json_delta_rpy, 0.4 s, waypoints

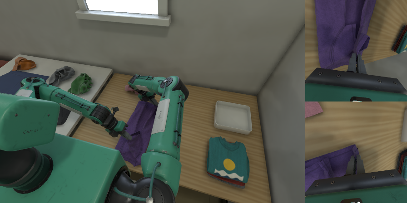R 666 -80 42, 0 -56 -83, 0 -83 56, 5. L 370 -15 91, -1 -56 -83, 0 -83 56, 4. Base. Camera 35 -288 871, 60 22 -77, 28 -96 -5

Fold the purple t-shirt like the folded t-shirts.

{"right": {"position": {"x": -0.7, "y": 6.5, "z": -7.6}, "rotation": {"roll": -4.7, "pitch": 0.0, "yaw": 0.0}, "grip": 0.00}, "left": {"position": {"x": 0.3, "y": 19.2, "z": -31.5}, "rotation": {"roll": -4.4, "pitch": 0.0, "yaw": 0.5}, "grip": 0.06}, "base": {"forward": 0.0, "left": 0.1, "turn_left": 0.0}}
